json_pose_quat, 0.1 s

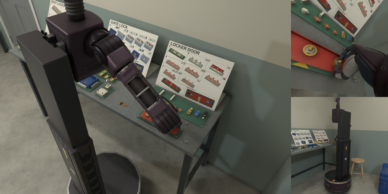R 336 -276 824, 0 1 -100, 100 -6 0, 14, tips 14 21 90, 15 57 92, 6 38 53, -8 36 47, -18 34 43. Base. Camera -312 -772 1803, 49 54 -68, 74 -67 0
{"arm": {"position": [0.336, -0.276, 0.824], "rotation": [0.001, -0.728, -0.686, -0.003], "gripper": 0.014, "thumb": [0.014, 0.021, 0.090], "index": [0.015, 0.057, 0.092], "middle": [0.006, 0.038, 0.053], "ring": [-0.008, 0.036, 0.047], "little": [-0.018, 0.034, 0.043]}, "base": [0.000, 0.000, 0.000]}

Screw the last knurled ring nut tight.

{"arm": {"position": [0.336, -0.274, 0.825], "rotation": [0.002, -0.688, -0.726, -0.003], "gripper": 0.013, "thumb": [0.014, 0.020, 0.090], "index": [0.015, 0.058, 0.092], "ring": [-0.008, 0.035, 0.047], "little": [-0.018, 0.034, 0.044]}}
